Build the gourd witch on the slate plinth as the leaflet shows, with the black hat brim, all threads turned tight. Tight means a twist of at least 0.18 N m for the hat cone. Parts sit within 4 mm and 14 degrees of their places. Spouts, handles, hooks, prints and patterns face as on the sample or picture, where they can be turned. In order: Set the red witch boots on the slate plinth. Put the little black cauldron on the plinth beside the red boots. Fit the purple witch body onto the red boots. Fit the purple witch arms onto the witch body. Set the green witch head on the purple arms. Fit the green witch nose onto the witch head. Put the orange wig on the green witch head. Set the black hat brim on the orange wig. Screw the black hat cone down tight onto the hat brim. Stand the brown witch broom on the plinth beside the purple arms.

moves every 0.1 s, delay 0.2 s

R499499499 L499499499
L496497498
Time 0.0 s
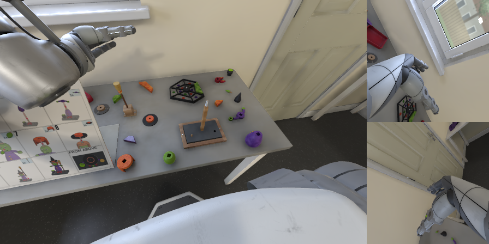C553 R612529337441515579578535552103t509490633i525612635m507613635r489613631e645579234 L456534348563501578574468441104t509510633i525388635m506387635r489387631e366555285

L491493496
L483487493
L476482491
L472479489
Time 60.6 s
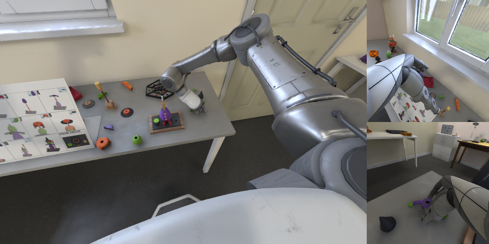C553 R521632375533588533566503425016t516528622i517574623m507548571r489545564e550541354 L374521335527571565594495466104t509510633i525388635m506387635r489387631e346529229

R494477494500481500500t500504499i500496499m500500501
R493480494500480500500t500504499i500497499
R493482495500480500500i500496499m501500500
R494482495500480500500t500505499i501495499m500500499r500501499
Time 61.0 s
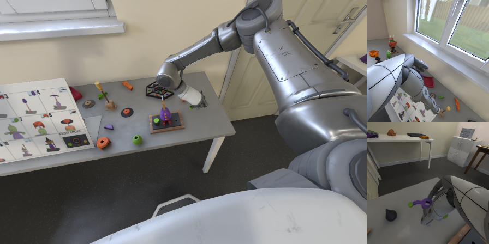C553 R518623373523588541583504445016t516529622i517574623m507548572r489545564e550531353 L374521335527571565594495466104t509510633i525388635m506387635r489387631e346529229

R494482495500481499500t500506499m500500498r500501498
R494482494500481499500t500507499i501494498m500500497r500501498
R493483494500480499500t500507499i501493498r500501498
R494483495500480500500t500506499m500501498
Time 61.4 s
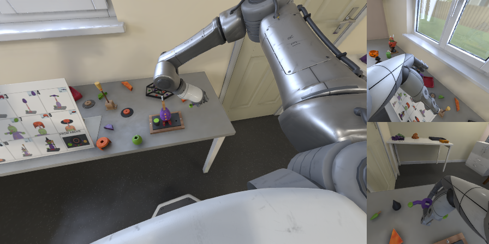C553 R515616372511588546595503470015t516529622i518574623m507548570r489546562e550523352 L374521335527571565594495466104t509510633i525388635m506387635r489387631e346529229

R494483495500481500500t500507498r500500499
R494482495500481500500t500507498
R493482495500480500500t500507498
R493482495500480500500t500507498e505480493
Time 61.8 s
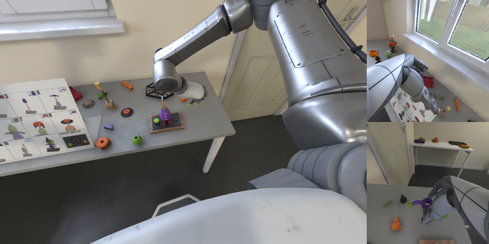C553 R511609370498588547600503498015t516529622i518573623m507549568r489546561e552515349 L374521335527571565594495466104t509510633i525388635m506387635r489387631e346529229

R493483495500480500500t500507498
R494483495500480500500
R494484495500481500500t500506499i501494498
R493484495500481500500t500507499i501493498
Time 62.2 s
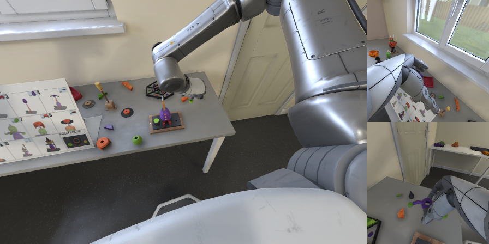C553 R507602368485588544596503527015t516529622i518573623m507549568r489546561e555508346 L374522335527571565594495466104t509510633i525388635m506387635r489387631e346529229

R492486495500480500500t500506499i501494498
R492486495500480500500t500505498
R491487495501480500500t500503499i500497499m500499501
R491487495501480500500t500503499m500499502r500499502
